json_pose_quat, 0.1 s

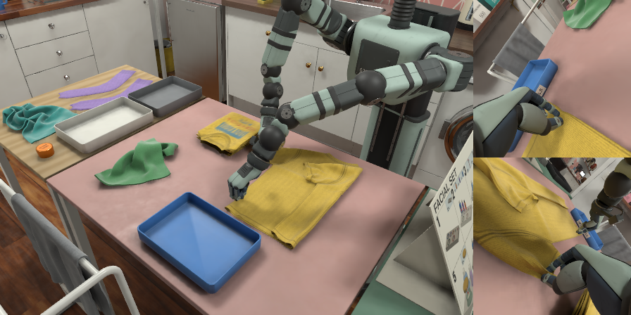R 473 -108 812, -1 0 -100, 76 65 -1, 0, tips 13 33 103, 14 45 103, 5 38 53, -8 36 47. L 702 35 820, 0 -1 -100, -100 6 0, 0, tips 11 -32 104, 13 -47 106, 6 -37 63, -8 -34 55. Base. Camera 1157 668 1534, -46 -66 -59, -82 57 0
{"right": {"position": [0.473, -0.108, 0.812], "rotation": [0.004, -0.417, -0.909, 0.002], "gripper": 0.000, "thumb": [0.013, 0.033, 0.103], "index": [0.014, 0.045, 0.103], "middle": [0.005, 0.038, 0.053], "ring": [-0.008, 0.036, 0.047]}, "left": {"position": [0.702, 0.035, 0.820], "rotation": [0.003, 0.684, -0.730, 0.001], "gripper": 0.000, "thumb": [0.011, -0.032, 0.104], "index": [0.013, -0.047, 0.106], "middle": [0.006, -0.037, 0.063], "ring": [-0.008, -0.034, 0.055]}, "base": [0.000, 0.000, 0.000]}

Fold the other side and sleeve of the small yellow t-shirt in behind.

{"right": {"position": [0.473, -0.108, 0.811], "thumb": [0.018, 0.062, 0.087], "index": [0.020, 0.018, 0.086]}, "left": {"position": [0.705, 0.034, 0.820], "rotation": [0.002, 0.684, -0.729, 0.002], "gripper": 0.003, "thumb": [0.012, -0.027, 0.105], "index": [0.012, -0.051, 0.106], "ring": [-0.008, -0.034, 0.056]}}
